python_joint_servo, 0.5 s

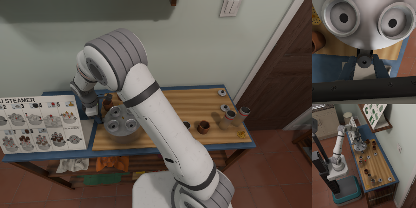R joints -45 38 98 0 44 127, 462 393 124, 0 0 -100, -99 -14 0, 36. Torso joints 506. Base. Camera 0 143 753, 64 -6 -77, -10 -100 0
arm.servo_j([-0.777, 0.667, 1.703, -0.008, 0.773, 2.211])
arm.gripper.move(0.036)
torso.move(0.506)
base.move(0.000, 0.000, 0.000)

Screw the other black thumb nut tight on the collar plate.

arm.servo_j([-0.777, 0.664, 1.708, -0.007, 0.766, 1.225])
